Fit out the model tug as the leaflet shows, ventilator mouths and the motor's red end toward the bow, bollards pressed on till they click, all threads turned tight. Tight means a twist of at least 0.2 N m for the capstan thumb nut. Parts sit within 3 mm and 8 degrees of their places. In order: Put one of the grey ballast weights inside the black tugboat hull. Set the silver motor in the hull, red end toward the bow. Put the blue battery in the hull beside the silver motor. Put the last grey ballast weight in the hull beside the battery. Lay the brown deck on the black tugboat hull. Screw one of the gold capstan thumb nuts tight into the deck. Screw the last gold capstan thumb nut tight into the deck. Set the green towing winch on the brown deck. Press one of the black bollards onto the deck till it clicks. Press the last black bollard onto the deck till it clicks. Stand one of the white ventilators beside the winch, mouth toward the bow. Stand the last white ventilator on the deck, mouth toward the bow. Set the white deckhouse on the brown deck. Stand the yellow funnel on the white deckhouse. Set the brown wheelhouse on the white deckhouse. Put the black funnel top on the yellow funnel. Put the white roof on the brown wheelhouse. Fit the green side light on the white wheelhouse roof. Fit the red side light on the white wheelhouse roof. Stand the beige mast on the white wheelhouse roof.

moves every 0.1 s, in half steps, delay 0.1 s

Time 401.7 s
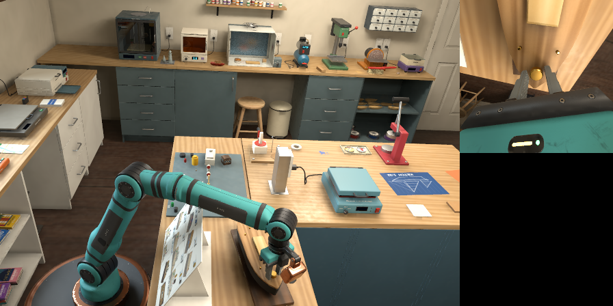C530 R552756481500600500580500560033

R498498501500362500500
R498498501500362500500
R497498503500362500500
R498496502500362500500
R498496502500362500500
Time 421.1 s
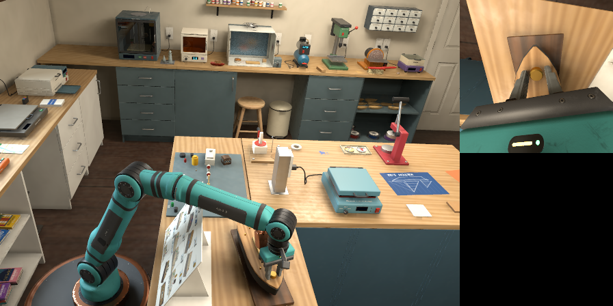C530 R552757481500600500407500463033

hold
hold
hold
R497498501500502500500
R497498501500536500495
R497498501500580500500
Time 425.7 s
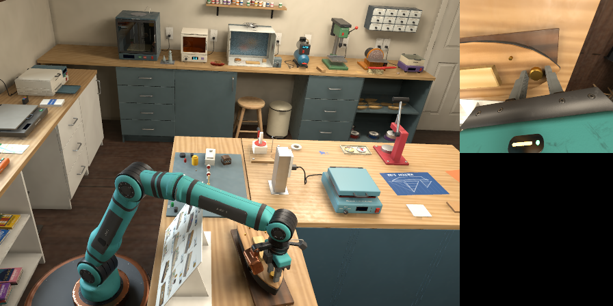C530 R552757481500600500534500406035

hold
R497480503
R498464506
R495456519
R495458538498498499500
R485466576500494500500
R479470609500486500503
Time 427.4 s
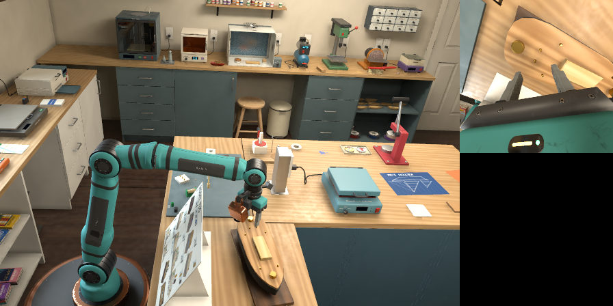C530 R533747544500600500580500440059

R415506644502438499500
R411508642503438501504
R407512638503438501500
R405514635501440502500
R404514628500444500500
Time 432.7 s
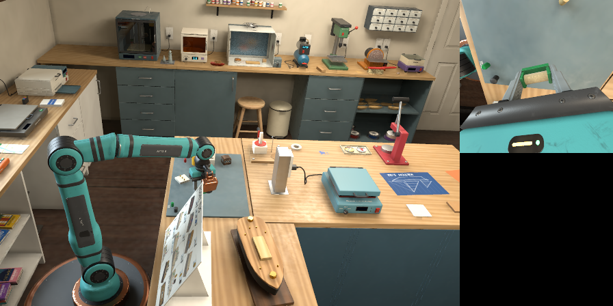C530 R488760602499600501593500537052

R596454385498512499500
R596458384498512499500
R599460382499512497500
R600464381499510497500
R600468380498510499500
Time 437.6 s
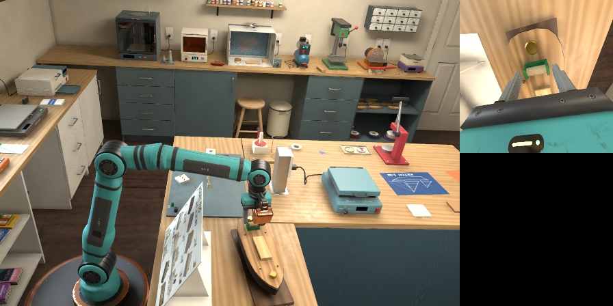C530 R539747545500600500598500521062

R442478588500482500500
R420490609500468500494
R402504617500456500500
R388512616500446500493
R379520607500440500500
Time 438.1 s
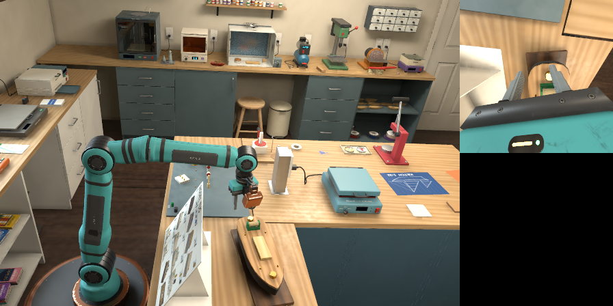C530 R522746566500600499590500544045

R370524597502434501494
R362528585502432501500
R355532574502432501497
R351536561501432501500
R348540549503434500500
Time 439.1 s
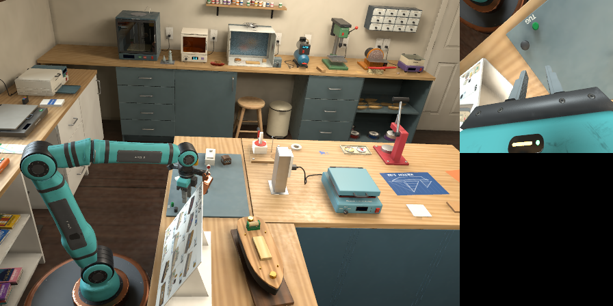C530 R465762590501600499527500596036

R445542495
R473528498500498502500
hold
hold
hold
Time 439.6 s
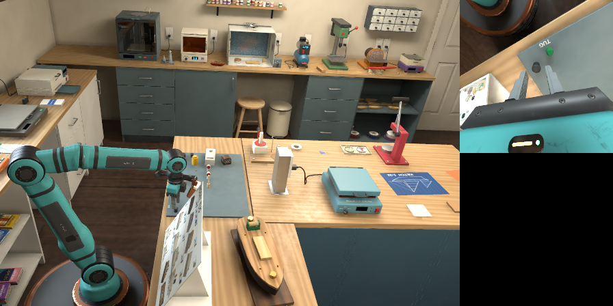C530 R456769589500600500521500598036

R498508500
R498518500
R498530500
R498534500
R498532498
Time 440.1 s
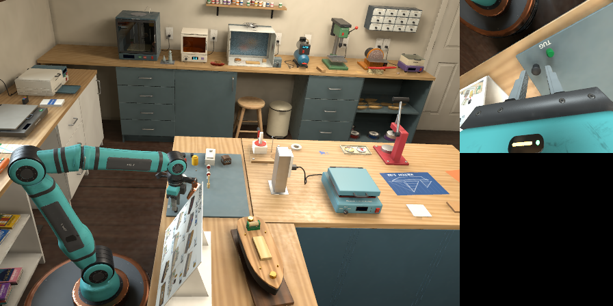C530 R456772589500600500521500598036

R498522498
R498512498
R498504500
hold
R498498500500500500474
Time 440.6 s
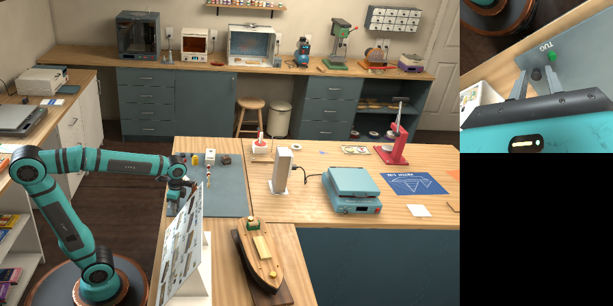C530 R456777589500600500521500598036

hold
hold
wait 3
R498484500
R502468500
R518444498
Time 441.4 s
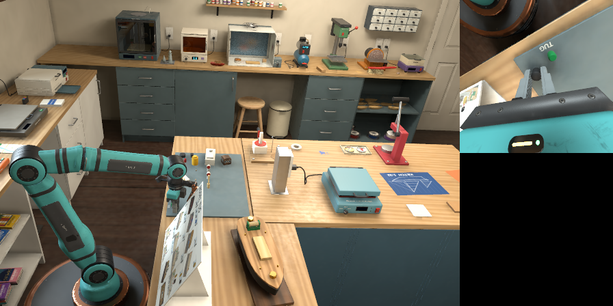C530 R456775589500600500521500598019

R540426497
R576414494
R608414487500498500500
R632422478
R643432469
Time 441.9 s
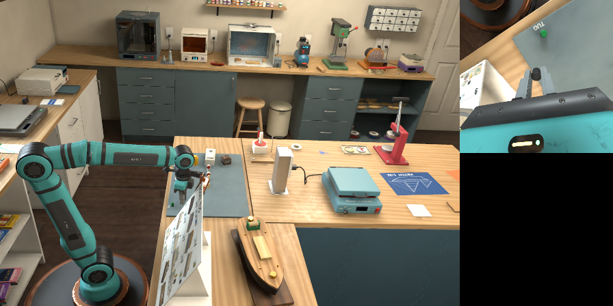C530 R469760588500600500521500598019

R645440459500498498500
R641448450500496498500
R634456438
R626462428
R622468413500498500500
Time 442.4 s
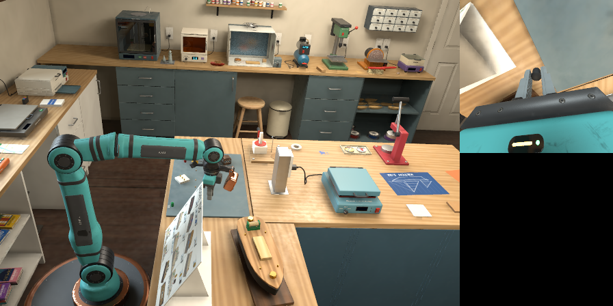C530 R497749580500600500519500598019

R618472402
R613478387500496498500
R605482377498496498500
R598488368498496498500
R590492363
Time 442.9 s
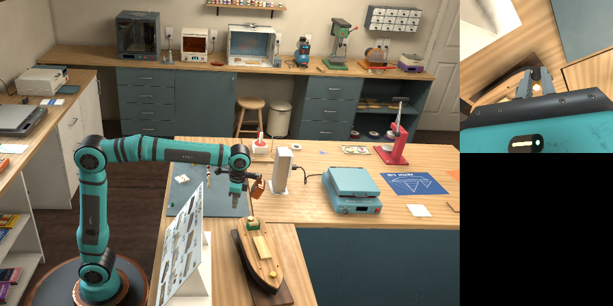C530 R522743559500600501517499599019

R584496358
R578500356500498500500
R574504354498496500500
R572510353
R571514354
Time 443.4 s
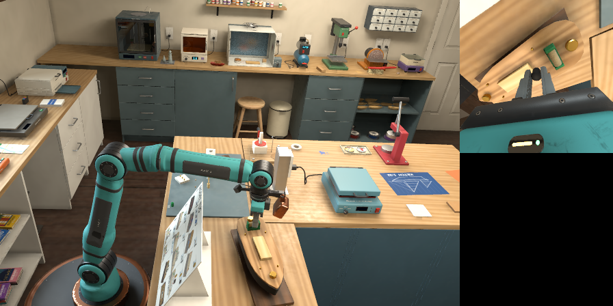C530 R542743525499600501515499599019

R568518357500498498500
R562522370
R553526387
R537528420
R522528453
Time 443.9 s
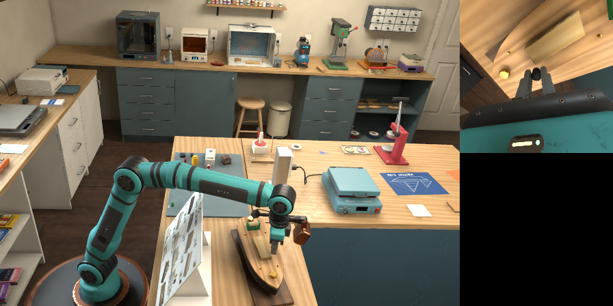C530 R555747499500600501514499599019

R509518481
hold
hold
hold
R498498502
R498502502
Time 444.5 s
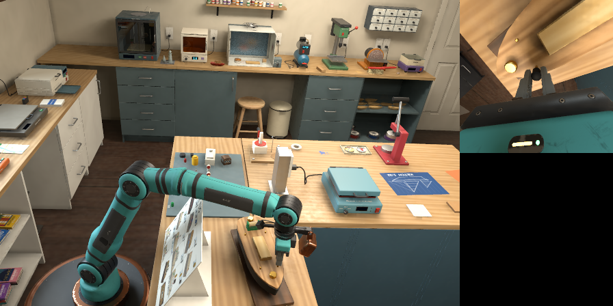C530 R558751493500600500514500599019

R498508502498500500500
R496510503
R496512503
R496510503
R498512502
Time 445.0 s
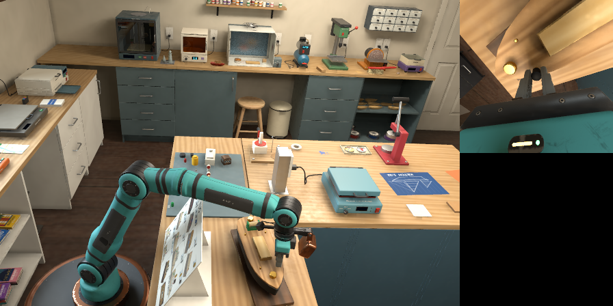C530 R558754493500600500514500599019

R498512502
R498510502
R498506502
hold
hold
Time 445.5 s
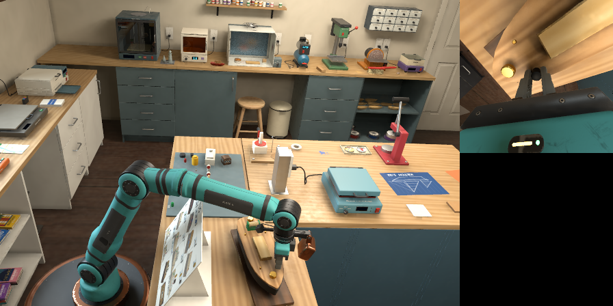C530 R558756493500600500514500599019

R498506502
R498510502
R498514502
R498518502
R498520502
R498522500
hold
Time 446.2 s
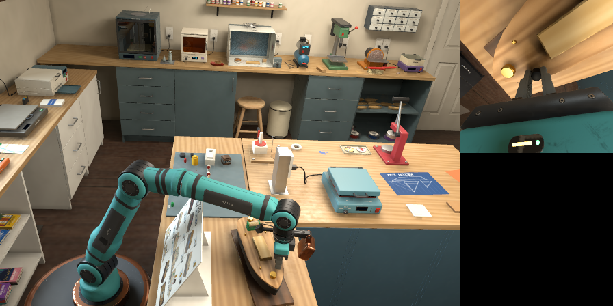C530 R558756493501600499514501599019

hold
R498514502
R498508502
R498504502
R498500502
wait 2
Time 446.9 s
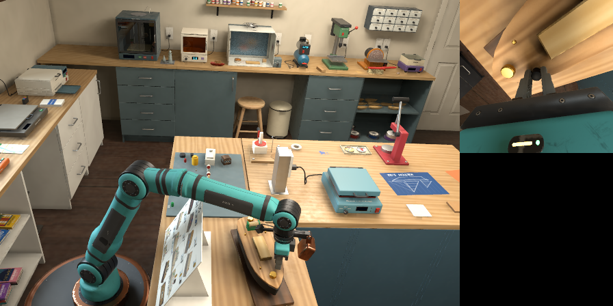C530 R558756493500600500514500599019

hold
R498496502
R498494502
hold
hold
hold
R498496502500500500510
hold
R498498502
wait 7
R498478500
R496462503
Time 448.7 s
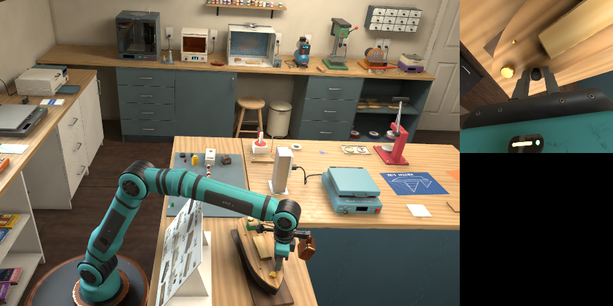C530 R558756493500600500514500599029

R492448515
R485448534
R469452569
R455458601
R443468629
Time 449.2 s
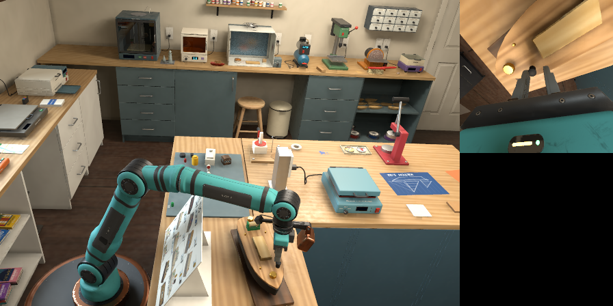C530 R556748498500600500514500599029

R437474644
R434482650
R434486652
R434490652
R434492652502500500503
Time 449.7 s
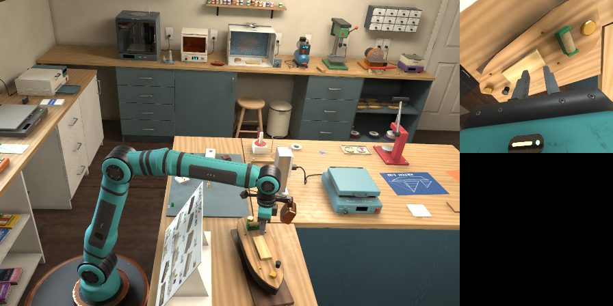C530 R544743527500600499514501599029

R432494653
R432496653
R432498653
R434500652
R434500652
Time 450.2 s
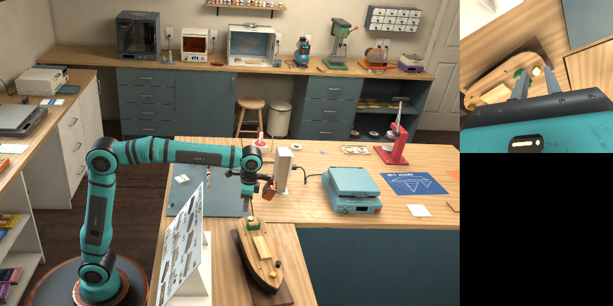C530 R528742563500600499514501599032

R434502650
R432504651
R434504650502500500503
R434506652
R434506652
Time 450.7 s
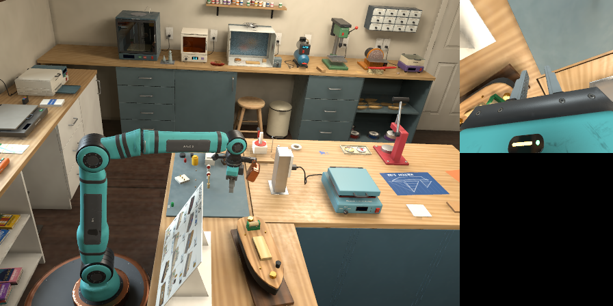C530 R515743595500600499514501599035

R432508653
R434510652
R434510652
R434512652
R434514650
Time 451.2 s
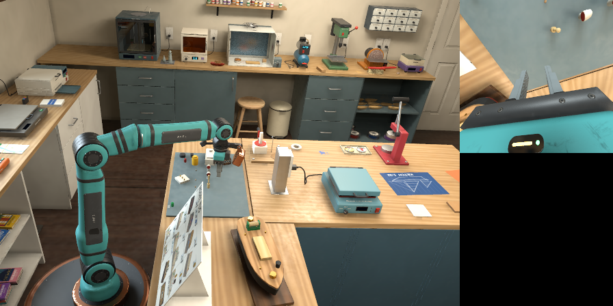C530 R501746628500600499514501599035

R436516650
R436516650
R434518650
R434520650
R434524650
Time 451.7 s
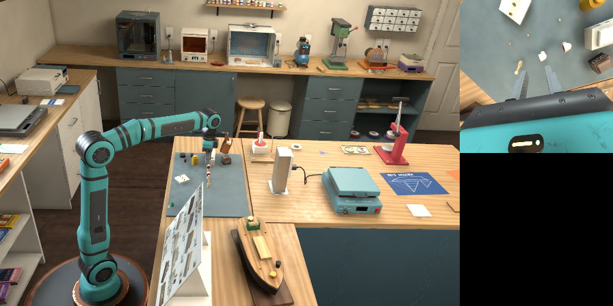C530 R487750660501600499514501599035

R436526650
R436530650
R437536648
R437544644
R443552631
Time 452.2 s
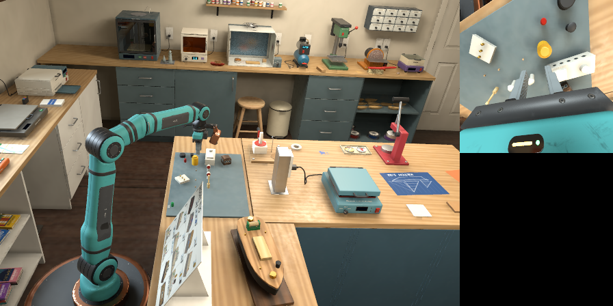C530 R474755688501600499514501599035

R451556612
R468554577
R482548545
R493530519
hold
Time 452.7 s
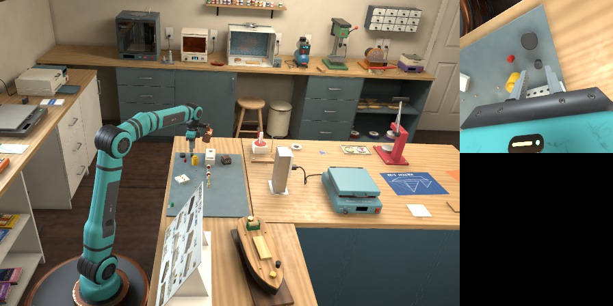C530 R465768710500600500514500599035

hold
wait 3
R499498496
hold
R499496496
hold
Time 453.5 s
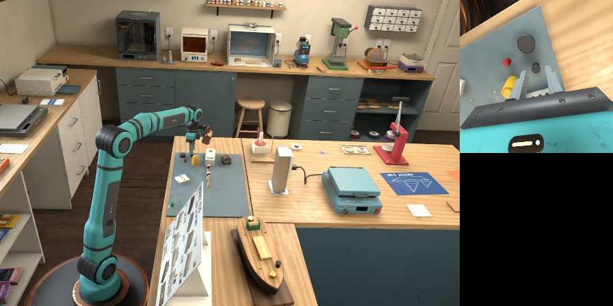C530 R465769711500600500514500599035

hold
R498514498
R498532498
R498542498
R498536498
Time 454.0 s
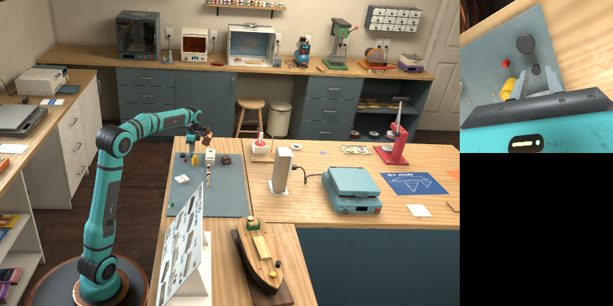C530 R465772711500600500514500599035

R500520498
hold
hold
R497498496500500500475
hold
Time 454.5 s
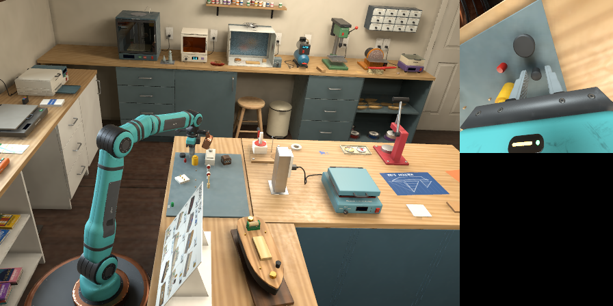C530 R465777710500600500514500599033

hold
hold
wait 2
R498482498
R499464496
R502436486
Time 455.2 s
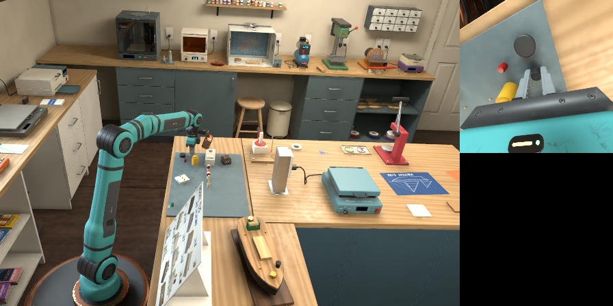C530 R465775710500600500514500599019

R508416469
R520402437500498500500
R531400405500496500500
R540408378500494500500
R547420361500494500500
